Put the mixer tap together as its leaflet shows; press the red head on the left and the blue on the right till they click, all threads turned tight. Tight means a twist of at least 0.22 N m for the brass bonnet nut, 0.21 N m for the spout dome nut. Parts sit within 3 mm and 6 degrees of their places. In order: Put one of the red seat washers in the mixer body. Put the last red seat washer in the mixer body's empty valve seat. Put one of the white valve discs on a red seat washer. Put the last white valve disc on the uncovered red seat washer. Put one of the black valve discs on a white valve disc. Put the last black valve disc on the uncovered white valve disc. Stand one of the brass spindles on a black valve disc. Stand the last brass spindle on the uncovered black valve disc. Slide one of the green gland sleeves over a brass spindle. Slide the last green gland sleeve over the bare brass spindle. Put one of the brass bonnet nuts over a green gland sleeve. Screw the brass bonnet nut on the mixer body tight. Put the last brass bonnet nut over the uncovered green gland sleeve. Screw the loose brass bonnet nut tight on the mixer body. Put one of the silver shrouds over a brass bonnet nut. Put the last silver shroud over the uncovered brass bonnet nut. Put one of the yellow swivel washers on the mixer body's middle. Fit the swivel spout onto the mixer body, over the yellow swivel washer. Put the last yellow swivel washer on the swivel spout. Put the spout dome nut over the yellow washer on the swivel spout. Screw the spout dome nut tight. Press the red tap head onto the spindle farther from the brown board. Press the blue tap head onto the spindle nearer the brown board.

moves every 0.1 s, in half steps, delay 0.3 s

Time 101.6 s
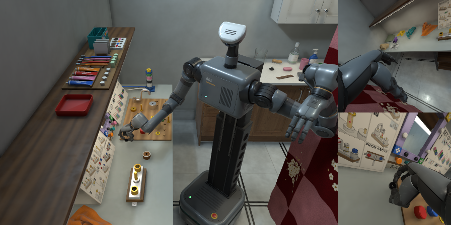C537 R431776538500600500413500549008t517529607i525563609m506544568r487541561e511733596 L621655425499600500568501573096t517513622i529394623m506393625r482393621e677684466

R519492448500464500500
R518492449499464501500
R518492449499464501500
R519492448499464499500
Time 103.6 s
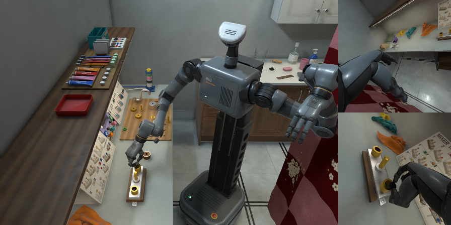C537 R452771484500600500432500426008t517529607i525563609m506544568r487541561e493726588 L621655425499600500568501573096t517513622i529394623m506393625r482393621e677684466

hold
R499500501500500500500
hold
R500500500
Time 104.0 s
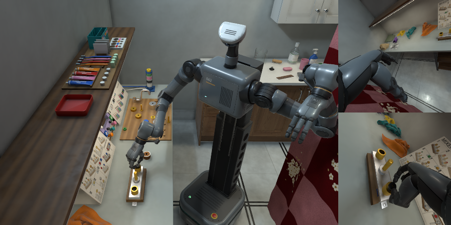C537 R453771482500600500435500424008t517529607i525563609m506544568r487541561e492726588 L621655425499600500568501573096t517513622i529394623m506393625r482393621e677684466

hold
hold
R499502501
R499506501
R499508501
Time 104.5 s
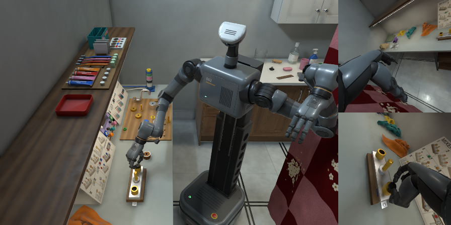C537 R453771482500600500435500424008t517529607i525563609m506544568r487541561e492726588 L621655425499600500568501573096t517513622i529394623m506393625r482393621e677684466

R500506500
R500506500
R500506500
R500504500
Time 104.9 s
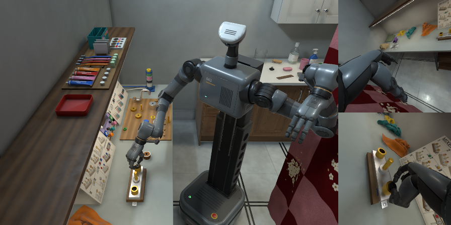C537 R452772482500600500435500424008t517529607i525563609m506544568r487541561e493726588 L621655425499600500568501573096t517513622i529394623m506393625r482393621e677684466

hold
hold
hold
hold
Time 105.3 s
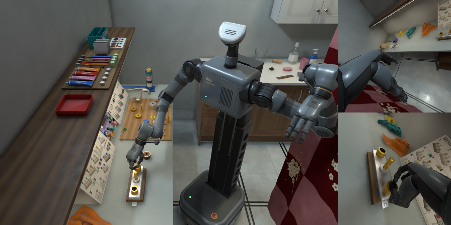C537 R452773482500600500435500424008t517529607i525563609m506544568r487541561e493726588 L621655425499600500568501573096t517513622i529394623m506393625r482393621e677684466

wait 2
Rt500501500i500499500
Rt500501500i500499500
Rt500499500i500501500
Rt500498500i500502500
Rt500497500i500503500
Ri500503500m500500503r500500503
Ri500503500m500500505r500499504
Rm500500505r500499504
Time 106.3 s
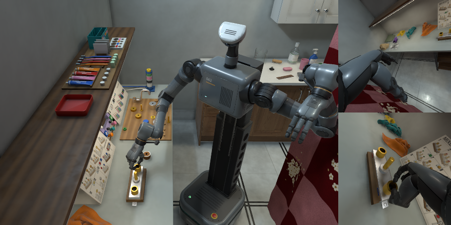C537 R452773482500600500435500424010t517527607i526564609m506544568r487541561e493726588 L621655425499600500568501573096t517513622i529394623m506393625r482393621e677684466

Rr500500503
Rm500500502r500500502
hold
hold
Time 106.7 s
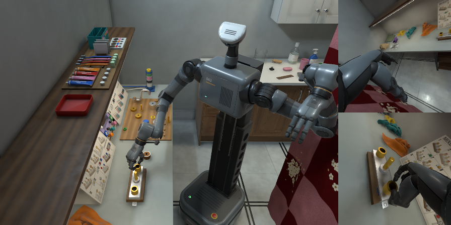C537 R452773482500600500435500424013t517526607i526567609m506544574r487540566e493726588 L621655425499600500568501573096t517513622i529394623m506393625r482393621e677684466

R500490500
R500480500
R500476500
R501478501e489492503
R500486500
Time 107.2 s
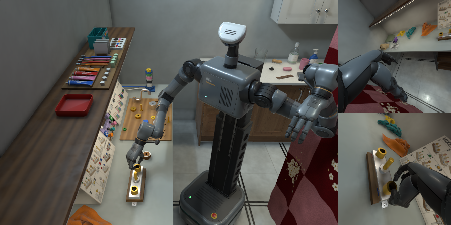C537 R452771482500600500435500424013t517526607i526567609m506544575r487540566e492726588 L621655425499600500568501573096t517513622i529394623m506393625r482393621e677684466

hold
hold
hold
Rt500499501i500501502m500500501
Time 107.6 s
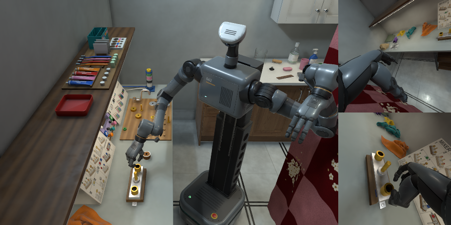C537 R452768482500600500435500424013t517526607i526567609m506544575r487540566e491725588 L621655425499600500568501573096t517513622i529394623m506393625r482393621e677684466

Rt500493508i501509510m500501512
Rt499480515i502523516m500514533
Rt500472514i503531512m500544546
Rt500470506i502525504m500558536
Ri501513499m500547516
Rt500489498i501507498m500526501
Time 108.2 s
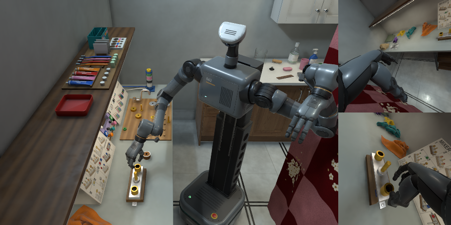C537 R452768482500600500435500424037t517513620i527585623m506549599r487540566e491725588 L621655425499600500568501573096t517513622i529394623m506393625r482393621e677684466

Rt500496499
hold
hold
hold
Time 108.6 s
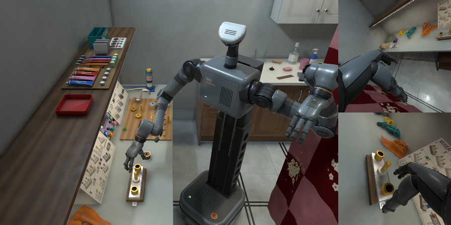C537 R452768482500600500435500424096t517489622i529604624m506603625r487540566e491725588 L621655425499600500568501573096t517513622i529394623m506393625r482393621e677684466

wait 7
R500490511t500507502i499495502m500498501
R500480525t500513502i499487502m500492500
R498476552t500517501i498484501m500488500
R495478578m500489500
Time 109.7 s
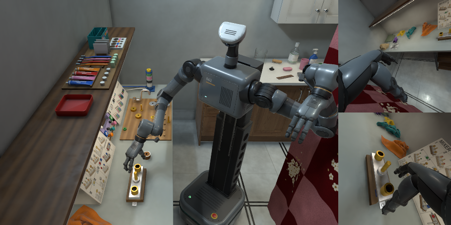C537 R452767483500600500435500424096t517489622i529606623m506607625r487540566e491724589 L621655425499600500568501573096t517513622i529394623m506393625r482393621e677684466

R496482596t500510499i499491499m500488500
R494486606t500511500i499489500m500488500
R494490609t500514500i499487500m500488500
R494494609t500514500i499488500m500488500
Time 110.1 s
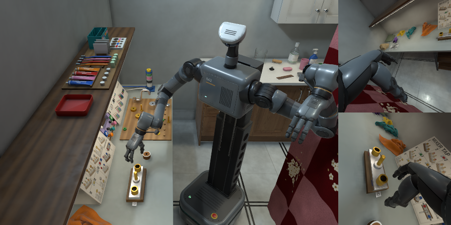C537 R452763498500600500435500424068t517506623i527589624m506593625r487540566e493721603 L621655425499600500568501573096t517513622i529394623m506393625r482393621e677684466

R494496609t500510500i499488500m500488500
R496496610t500507500i500495500m500488500
R496498610500498500500t500501500i500495500m500495500
R494500609t500502500m500495500
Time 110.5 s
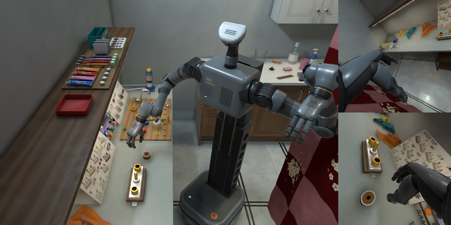C537 R450761519500600500435500424040t517520623i526575625m506579625r487540566e498713619 L621655425499600500568501573096t517513622i529394623m506393625r482393621e677684466

R493500610t500501500i500498500m500499500
R494502612503500500500t500505499i500497499m500496499r500500498
R496502610t500499500i500499500m500499500r500500501
R494502609t500503500i500498500m500497500r500500499
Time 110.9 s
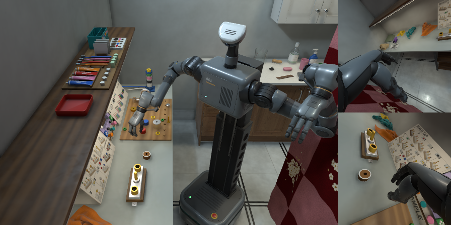C537 R449760546500600499436499423028t517524624i525568625m506570625r487540566e512696639 L621655426499600500568501573096t517513622i529394623m506393625r482393621e677684466

R494504609t500499500i500501500m500500501r500500501e551448526
R494506609i500501500e561478516
R494506612t500499500m500501500e564500508
R494506612e564514502
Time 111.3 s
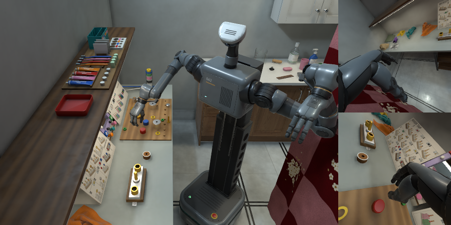C537 R448761567500600500436500423024t517526623i525567624m506568625r487540566e519684646 L621655425499600500568501573096t517513622i529394623m506393625r482393621e677684466

R494506612501498499500e561532494
R496508610e558548485
R494510609e547560477
R494510609e536566471
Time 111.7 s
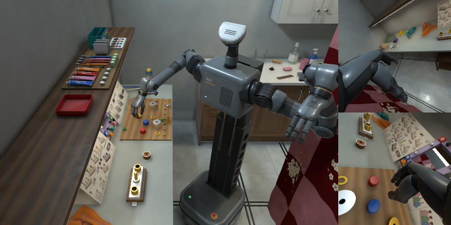C537 R446762594500600500436500423026t517525623i525568624m506568625r487540567e536684648 L621655425499600500568501573096t517513622i529394623m506393625r482393621e677684466

R496512607e519566468
R496514605e505562468
R496518596e492538480
R496520582
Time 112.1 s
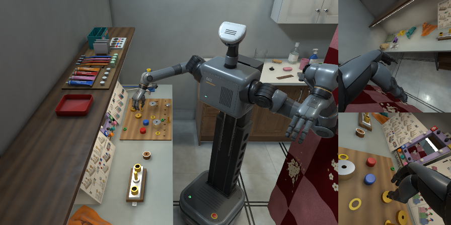C537 R445764618500600499436500423026t517525623i525568624m506568625r487540567e545698642 L621655425499600500568501573096t517513622i529394623m506393625r482393621e677684466

R496518557
R498516533
R497508514
R499502504
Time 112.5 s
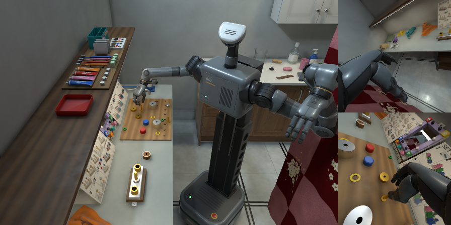C537 R444768635500600499436500423026t517525623i525568624m506568625r487540567e542703640 L621655426499600500568501573096t517513622i529394623m506393625r482393621e677684466

hold
hold
R499500499500498500500
hold
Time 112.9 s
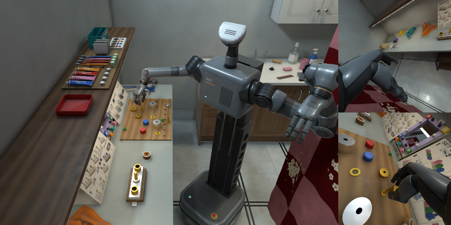C537 R444769637500600500436500423026t517525623i525568624m506568625r487540567e541703640 L621655425499600500568501573096t517513622i529394623m506393625r482393621e677684466

hold
hold
R501506501
R501512501
R501520501
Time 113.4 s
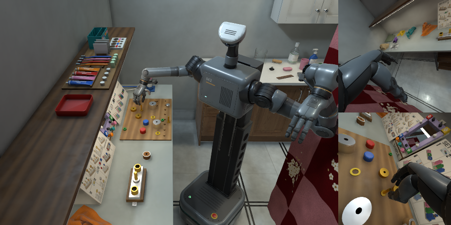C537 R444769637500600500437500422026t517525623i525568624m506568625r487540567e541703640 L621655425499600500568501573096t517513622i529394623m506393625r482393621e677684466

R501526501t500502500i500498500m500497500
R501526501t500504500i500496500m500495500
R500522500t500504500m500495500
R500516500t500504500i500496500m500496499
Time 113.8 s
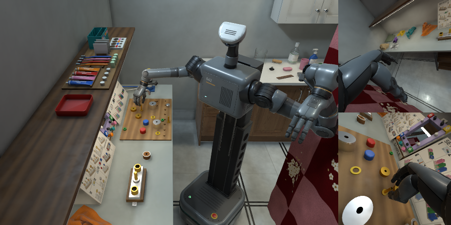C537 R444773637500600500437500422025t517526623i525568624m506568625r487540567e540705639 L621655425499600500568501573096t517513622i529394623m506393625r482393621e677684466

R500510500t500503500i500497500
Rt500501500i500499500
Rt500505498i500498499m500496499r500500498
Rt500503500i500496500m500497500r500500501
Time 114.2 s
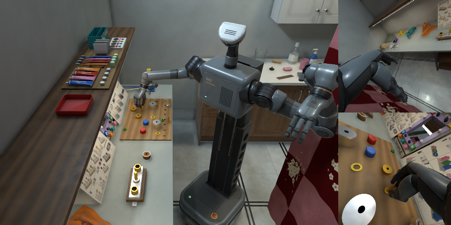C537 R444777637500600500437500422015t517530623i525563624m506562624r487540567e539706638 L621655425499600500568501573096t517513622i529394623m506393625r482393621e677684466

Rm500497501r500500501
Rm500497501r500500501
Rt500503500i500496500m500496500
Rt500503500i500496500m500495500
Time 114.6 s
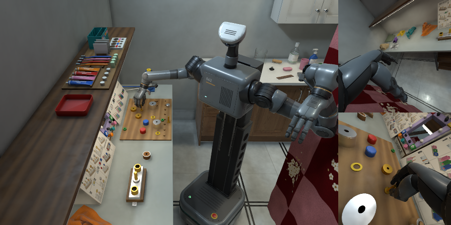C537 R444777637500600500437500422009t517534623i525560624m506559624r487540566e539706638 L621655425499600500568501573096t517513622i529394623m506393625r482393621e677684466

Rt500504500i500496500m500495500
Rt500499500i500499500m500498500
Rt501503499i500498499m500500499r500500499
Rt501507497i500496498m500499498r500500497
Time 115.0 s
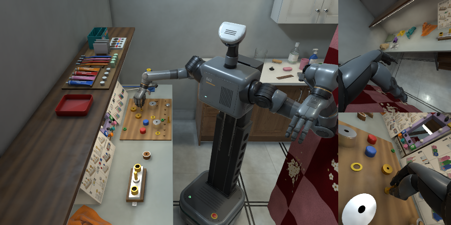C537 R444777637500600500437500422003t517535623i524556625m506554625r487540567e539706638 L621655425499600500568501573096t517513622i529394623m506393625r482393621e677684466

Rt501509497m500498498
Ri500495499r500500497
Ri500495498r500500497
Rt501504499m500499500r500500497
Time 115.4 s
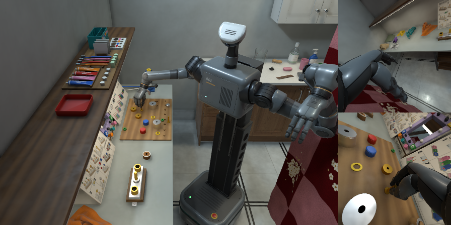C537 R444777637500600500437500422001t517537622i524556624m506553623r487540564e539706638 L621655425499600500568501573096t517513622i529394623m506393625r482393621e677684466

Ri500496498r500500497
Ri500496499r500500497
Rt501505499
R500490500
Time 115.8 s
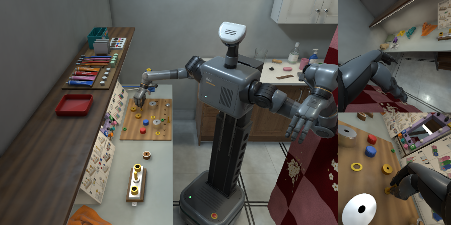C537 R444777637500600500437500422001t517537623i524556624m506552623r487540561e539706638 L621655425499600500568501573096t517513622i529394623m506393625r482393621e677684466

R500480497r500501499
R499468482
R496462462
R495460438t501506498i500495498r500501499
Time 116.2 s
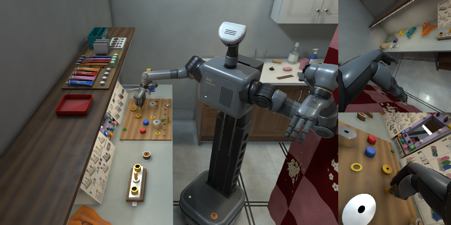C537 R444775637500600500437500422001t517537623i524556625m506553623r487540559e540706638 L621655425499600500568501573096t517513622i529394623m506393625r482393621e677684466

R497462419500498500500t501507498i500494498m500498499
R497464405t502508498r500501499
R497468400m500497499r500501499
R500470397500498500500i499493498
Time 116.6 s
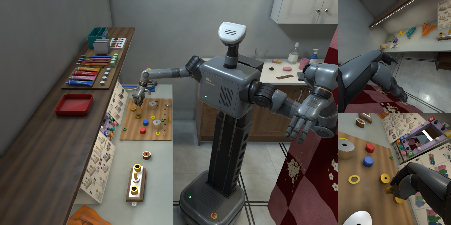C537 R443768627500600500437500422001t517537623i524556624m506553623r487542558e542704639 L621655426499600500568501573096t517513622i529394623m506393625r482393621e677684466

R500470397
R501472395499498501500
R503474394t501509497i499492497
R503474394499498499500
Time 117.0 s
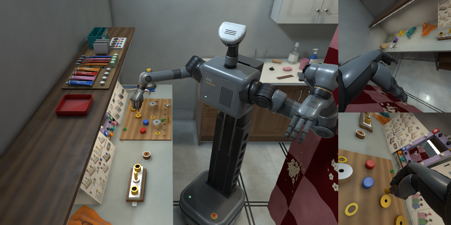C537 R443760603500600501438501421000t517538623i524556625m506551623r486543557e543705639 L621655425499600500568501573096t517513622i529394623m506393625r482393621e677684466

R504476395499496499500
R504478395
R504478395499498501500
R506478394t502505498i500494498m500500501
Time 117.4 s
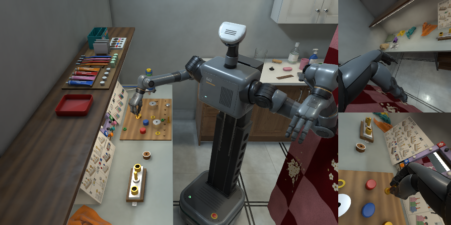C537 R444755580501600500440500420000t517538623i524556625m506551623r486543557e537708637 L621655425499600500568501573096t517513622i529394623m506393625r482393621e677684466

R506480394500498500500
R506480394
R507482395500498500500m500500499
R509482394499496501500
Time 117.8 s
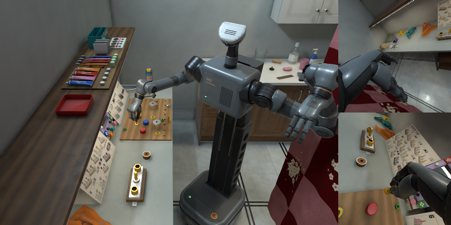C537 R445751559500600500441500420000t517537623i524556625m506551624r486543557e530712634 L621655425499600500568501573096t517513622i529394623m506393625r482393621e677684466

R507484393
R507486393
R509486394499498499500t501507498
R509488394t501508498i499493498m500499500
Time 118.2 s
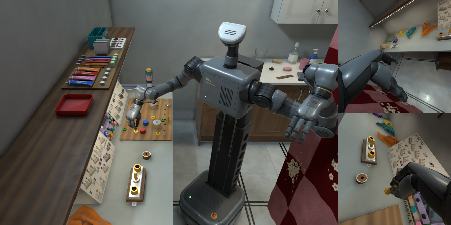C537 R447747533500600500442500418000t517537623i524556625m506551623r486543557e513719623 L621655425499600500568501573096t517513622i529394623m506393625r482393621e677684466

R507488393500498500500t501509498
R507490393499496501500i499492497m500498500
R509492394
R510494393t502509497
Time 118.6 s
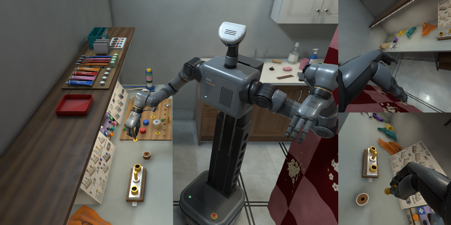C537 R449744510500600500443501418000t517538623i524556625m506551623r486543557e499723607 L621655425499600500568501573096t517513622i529394623m506393625r482393621e677684466

R510496393499498499500
R507500393
R507502393499496501500
R507506393
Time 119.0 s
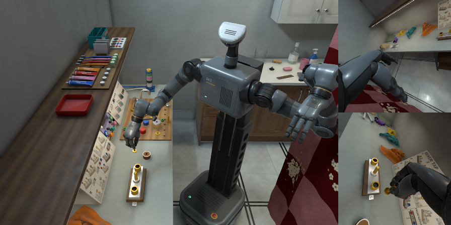C537 R451743487500600500445500417000t517538623i524556625m506551624r486543557e490725588 L621655425499600500568501573096t517513622i529394623m506393625r482393621e677684466

R509514394
R508524397499498499500
R506532402
R504542421499498501500
